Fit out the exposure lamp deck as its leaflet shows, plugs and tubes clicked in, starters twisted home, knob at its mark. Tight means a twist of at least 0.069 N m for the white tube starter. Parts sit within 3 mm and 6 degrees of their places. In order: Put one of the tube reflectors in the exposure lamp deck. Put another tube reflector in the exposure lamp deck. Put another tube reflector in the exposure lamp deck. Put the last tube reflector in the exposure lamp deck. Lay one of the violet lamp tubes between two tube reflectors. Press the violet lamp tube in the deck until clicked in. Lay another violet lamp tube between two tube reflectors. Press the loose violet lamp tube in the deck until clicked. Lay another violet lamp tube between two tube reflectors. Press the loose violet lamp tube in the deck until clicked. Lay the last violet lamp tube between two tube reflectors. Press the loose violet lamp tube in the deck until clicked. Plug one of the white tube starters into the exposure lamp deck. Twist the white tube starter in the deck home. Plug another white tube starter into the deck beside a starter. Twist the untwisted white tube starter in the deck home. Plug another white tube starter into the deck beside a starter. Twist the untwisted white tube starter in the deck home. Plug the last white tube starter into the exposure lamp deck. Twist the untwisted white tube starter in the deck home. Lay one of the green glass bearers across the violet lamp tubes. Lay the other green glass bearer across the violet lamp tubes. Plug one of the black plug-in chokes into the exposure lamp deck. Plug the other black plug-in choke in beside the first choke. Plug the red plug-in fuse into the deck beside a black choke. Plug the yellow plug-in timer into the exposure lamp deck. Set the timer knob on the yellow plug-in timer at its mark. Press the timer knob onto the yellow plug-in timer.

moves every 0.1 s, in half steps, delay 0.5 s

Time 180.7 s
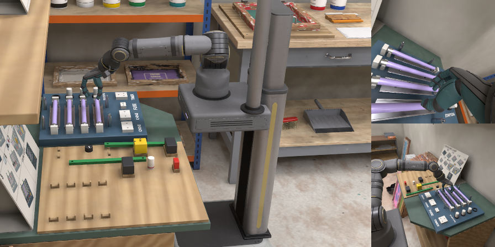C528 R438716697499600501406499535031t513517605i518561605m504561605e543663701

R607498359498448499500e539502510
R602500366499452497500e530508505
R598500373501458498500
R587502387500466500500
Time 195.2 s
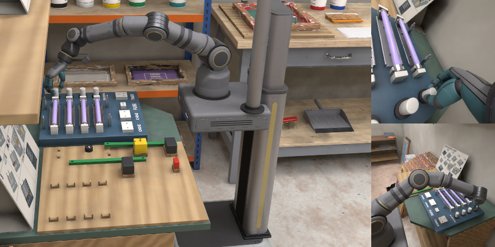C528 R394729738501600500418501442012t513527604i517551604m504553604e486662738

R496498505501606503500t506521491i499488495m501491497
R498498506501600503500t507524489i499486494m500490496
R498498506502586501500t509525489
R500498508500560500500i499488495
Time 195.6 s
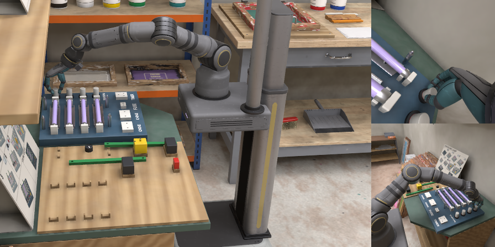C528 R393730737501600500400501498012t511528603i518551604m503554605e493663724

R501498509500534500500t512525489m500489496
hold
Rt515525489i499491497
hold
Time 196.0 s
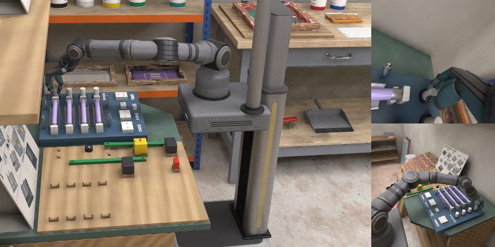C528 R393730737500600500415500553012t507527603i518550604m504555605e494677715

hold
Rt509513496i499495498m500494498
R504496508t499500500i500500499m500499500
R505474506501500498500t499499500i500501500m500501500
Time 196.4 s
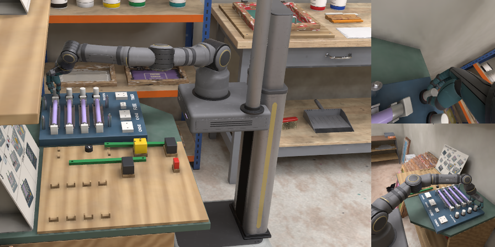C528 R392730737499600500432499573011t505528603i518548603m504555605e491683716

R509452497501496498500t500499500i500502500m500502500
R528446465501478498500t500499500i499502500m500502500e536468471
R548458427500460500500t500498500i499501500m500503500e567462445
R564478396501440503500t503494501i499506501m500504500
R570492383501430503500t505494501i499507501m500502500
R572498384503422503500t506496501
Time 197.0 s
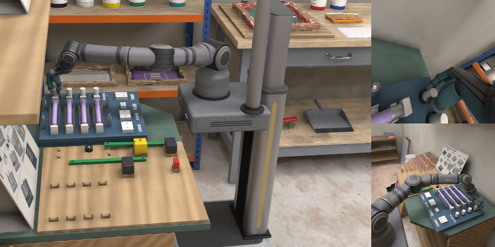C528 R392729737499600500432499573014t505526603i520549604m504556605e491683716

R569502387501420503500i500504500m500499500
R567500393501418503500t503499500i500502500e576428497
R563500398501420504500e560424515
R560500401501418504500e543422530
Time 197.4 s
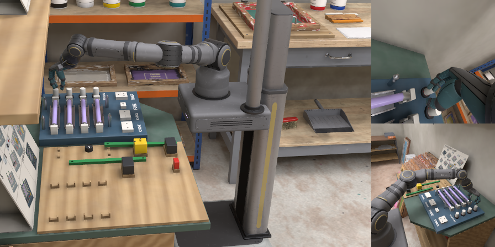C528 R400721726498600501417498556022t507522604i518554605m503560605e504674707

R557500405501418504500
R556500406499418504500
R556498406499418504500
R556498406496418505500
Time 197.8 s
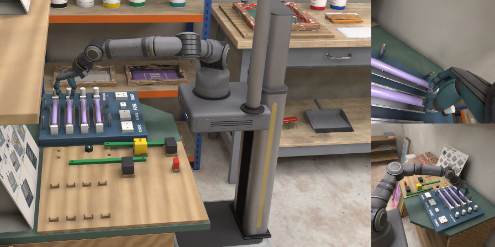C528 R411721707496600501401496515027t512520604i518559605m503559605e518663705

R556496406496418505500e484466543
R554496406496418505500
R554496406497418503500
R555496404495418503500
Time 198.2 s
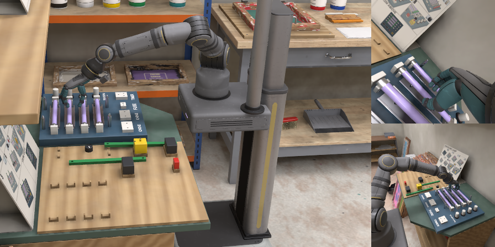C528 R420722691494600498405494470027t512519604i518559605m503559605e521651713

R557498403495418503500
R560500401495420503500
R560500401496424501500
R557500403496428501500e473544473
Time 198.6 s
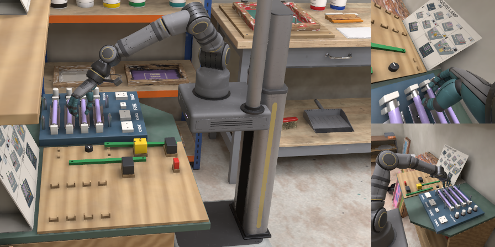C528 R428722678493600495424491435027t512519604i518559605m503559605e519646718

R555502404496434501500
R553508410496442501500
R549516417496450499500
R539528435496462499500
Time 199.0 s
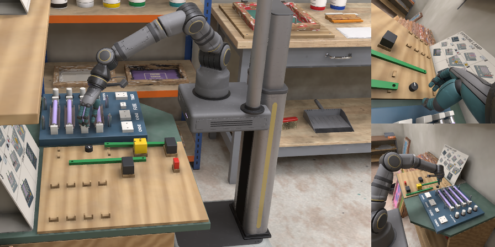C528 R437721661495599490461489409027t512519604i518559605m503559605e514648719

R529538453496472499500
R517544474
R509540486498492499500
R501528496
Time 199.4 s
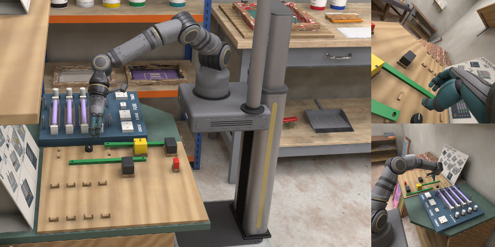C528 R447722645498599487498487401027t512519604i518559605m503559605e510656714

hold
hold
hold
hold
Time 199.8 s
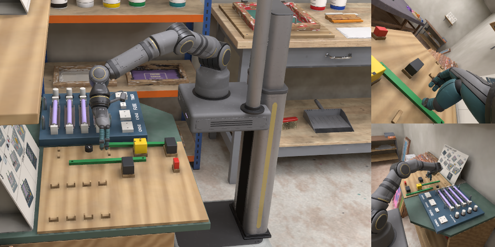C528 R452727636501599485516485402027t512519604i518559605m503559605e506664711

hold
hold
hold
R506506502514500502500i500501500
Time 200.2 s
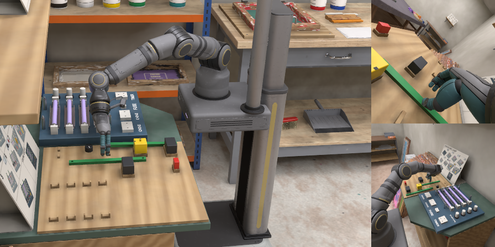C528 R453731635502599485517485403027t512519604i518559605m503559605e505666710

R512518502526500504500t501505499i500497499m500498499
R514532502529500503500t500501500i500499500m500499500
R511540504520500502500t501507499i500496500m500498500
R505538504t501514497i499492499m500495499
R501530503t500498500i500501500m500501500
R502520501502500501500i500504501
Rt499490502m500503501
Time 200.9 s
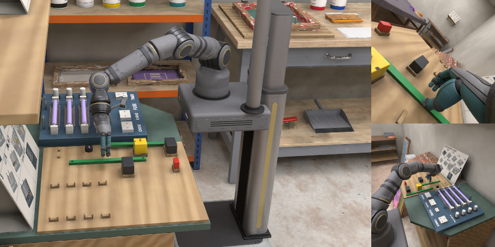C528 R453732635501600491517491402026t513520604i518559605m503559605e506667709

hold
R499500502t500498501
hold
Ri500502500
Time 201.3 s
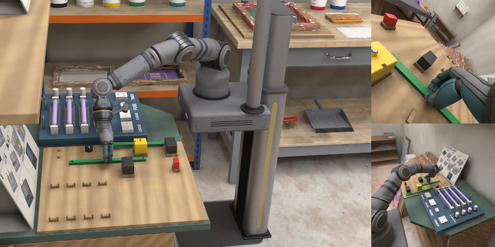C528 R455739636500600500517500401016t513527603i518555604m503557605e507670707

Rt500506500i500495500m500495500
R499502502
Rt500506500m500495500
R499504502t500506500i500494500m500495500
Rt500506500m500495500
Rt500504499i500499500m500499500
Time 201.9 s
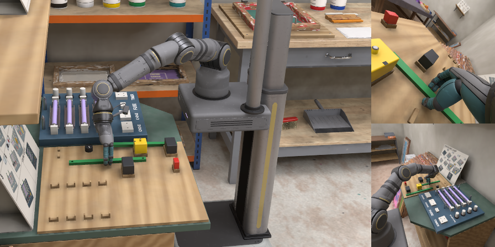C528 R455739636500600500517500401026t513520605i518558605m503558605e507671707

R498494499t501508498i500497499m500499499
R498474499t501512497i500495498m500498499
R497446503t501513496i499493497m500496498e510482503
R494414513
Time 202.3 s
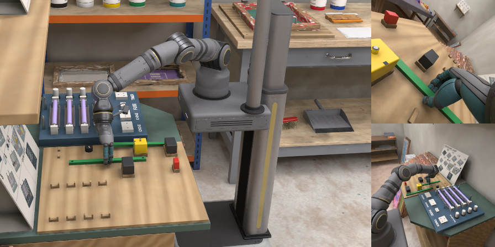C528 R455739636500600500517500401016t512523605i518552606m503553605e507670707

R485396533i499492497m500495498
R473388561
R456404595
R442432625
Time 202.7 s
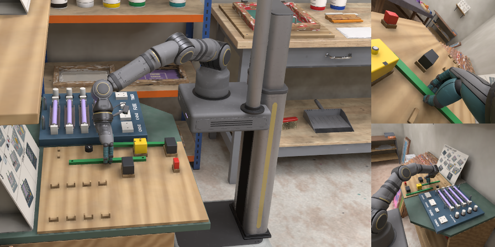C528 R455738636500600500517500401012t513526605i518551605m503551605e507669707

R432464644e481458548
R429484654500498500500e473472546
R428494658e467482546
R426498657e460490548
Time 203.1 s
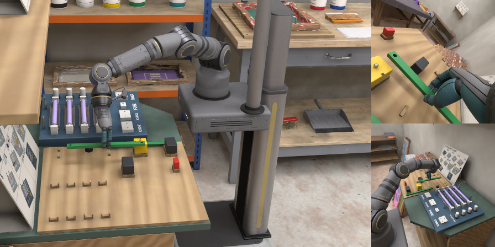C528 R453724639500600500517500401011t513527604i517550605m503551605e508664710

R426498657e455498549
R429500654
R434500645
R439500634
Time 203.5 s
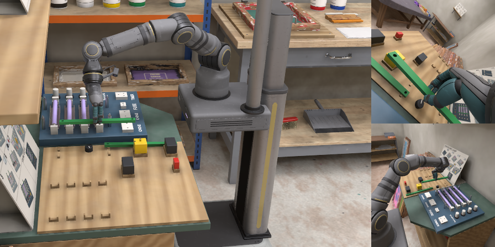C528 R441716664500600500517500402011t513526604i517550605m503551605e504655720

R444500619
R450498608
R456498593
R464498581
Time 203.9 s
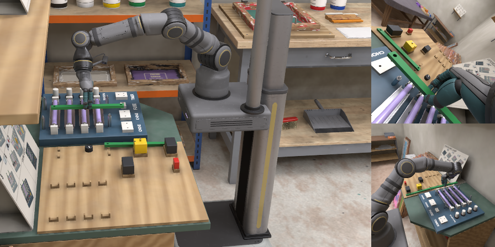C528 R431716686500600499518500402011t513526604i517550605m503551605e499654726

R473504561
R483514541
R489518522
hold
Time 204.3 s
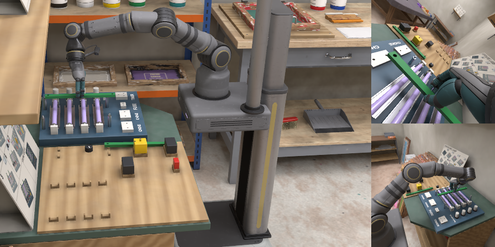C528 R422716706500600500518500402011t513526604i517550605m503551605e491658734

R499506504t500511497
hold
hold
hold
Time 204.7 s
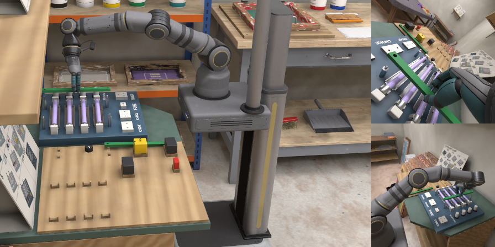C528 R416717717500600500518500402011t513526604i517550605m503551605e486661740

hold
hold
R499514502500498500500e496510492
R499528502500496500500
